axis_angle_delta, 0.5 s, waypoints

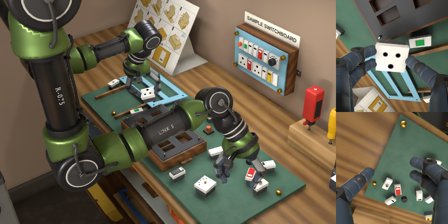R 457 -312 165, 0 0 -100, -53 85 0, 56, tips 0 -37 146, 12 36 147, -12 36 147. L 511 245 122, 26 0 -97, -83 51 -22, 43, tips 0 29 145, 12 -31 147, -12 -31 147. Base. Camera -122 -948 1006, 41 69 -59, 84 -55 -6

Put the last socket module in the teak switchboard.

right position: 0.0 0.0 0.0; rotation: 0.66 0.09 -0.74 0.1; gripper: 5.7
left position: -5.6 -6.6 -0.6; rotation: 0.14 0.20 -0.97 54.0; gripper: 2.8; thumb: 0.0 -1.8 -0.6; index: 0.0 1.6 -0.4; middle: 0.0 1.7 -0.4
base: 0.0 0.0 0.0
